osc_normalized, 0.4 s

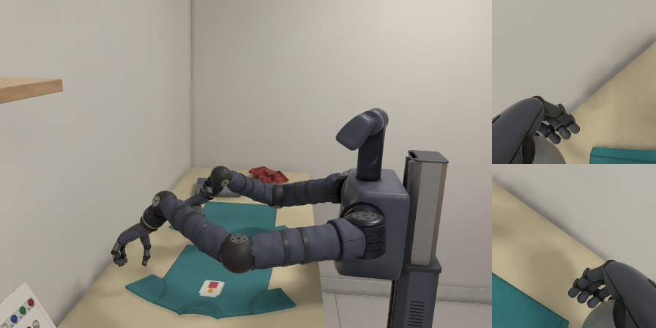R 631 -135 88, 0 0 -100, 100 -2 0, 48, tips 15 15 124, 21 78 126, 4 79 125, -12 79 122, -27 81 109. L 725 150 88, 1 0 -100, -100 2 -1, 48, tips 15 -15 124, 21 -78 125, 4 -79 125, -12 -79 122, -27 -81 109. Base. Camera 203 1395 726, 15 -96 -24, -99 -16 3

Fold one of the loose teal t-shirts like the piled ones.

[-0.040, -0.045, -0.131, 0.000, 0.000, 0.000, 0.00, 0.000, 0.000, 0.000, 0.000, 0.000, 0.000, 0.000, 0.000, 0.000, 0.000, 0.000, 0.000, 0.000, 0.000, 0.000, -0.054, 0.005, -0.130, 0.000, 0.000, 0.000, 0.00, 0.000, 0.000, 0.000, 0.000, 0.000, 0.000, 0.000, 0.000, 0.000, 0.000, 0.000, 0.000, 0.000, 0.000, 0.000, 0.000, 0.000, 0.000]
